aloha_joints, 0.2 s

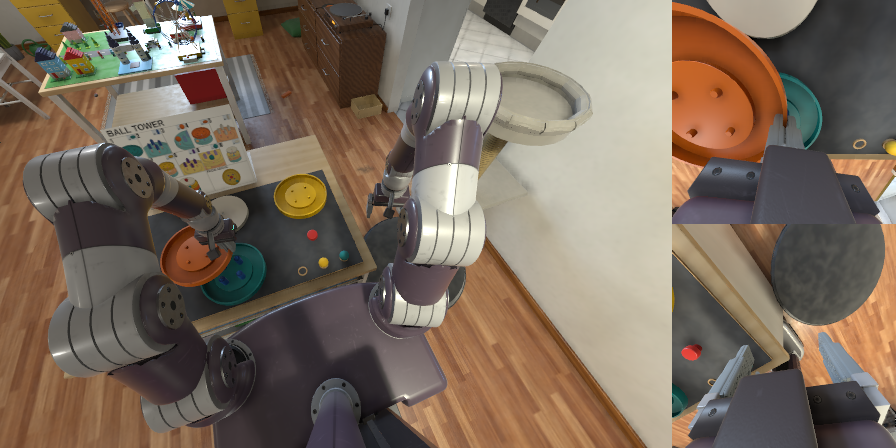R joints 24 18 22 118 0 22 0, 345 -316 921, 0 0 -100, -41 -91 0, 94. L joints -1 25 28 103 0 24 -10, 419 180 887, 0 0 -100, -19 -98 0, 5. Torso joints 711. Base. Camera 6 -24 1570, 47 -17 -86, -34 -94 0
[-0.025, 0.439, 0.492, 1.792, 0.000, 0.418, -0.168, 0.06, 0.421, 0.313, 0.387, 2.060, -0.002, 0.381, 0.000, 1.00, 0.711, 0.000, 0.000, 0.000]

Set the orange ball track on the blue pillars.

[-0.137, 0.357, 0.538, 1.905, 0.006, 0.352, -0.083, 0.00, 0.422, 0.313, 0.387, 2.061, -0.001, 0.380, -0.002, 1.00, 0.711, 0.000, 0.000, 0.000]
